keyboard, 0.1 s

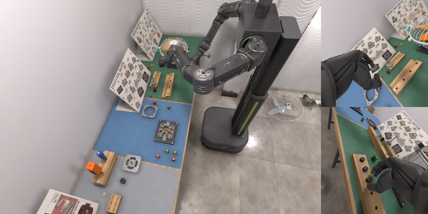R 178 1082 1138, -3 100 -1, -90 -4 -44, 26, tips 12 20 104, 20 59 105, 5 58 105, -8 33 55, -18 33 50. L -42 816 890, 6 99 13, 89 0 -46, 12, tips 14 -22 90, 15 -56 92, 5 -37 62, -8 -34 55, -18 -34 49. Base. Camera 1127, -8 82 57, 100 9 0

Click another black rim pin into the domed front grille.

R> f3 x1 L> x1
